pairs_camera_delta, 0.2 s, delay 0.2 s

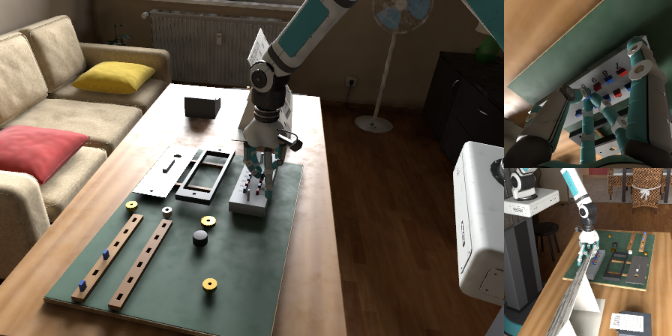R 26 10 984, -5 85 53, -98 -14 13, 3, tips 0 -9 147, 90 -29 145, 7 9 147, -6 7 148, -90 -29 145. Base. Camera 591, 5 -85 -53

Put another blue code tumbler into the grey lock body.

position x=-1 y=+7 z=+4 grip=+1 thumb thumb_x=+0 thumb_y=-1 thumb_z=+0 index index_x=+0 index_y=+0 index_z=+0 middle middle_x=+1 middle_y=+1 middle_z=+0 ring ring_x=+0 ring_y=+1 ring_z=+0 little little_x=+0 little_y=+0 little_z=+0
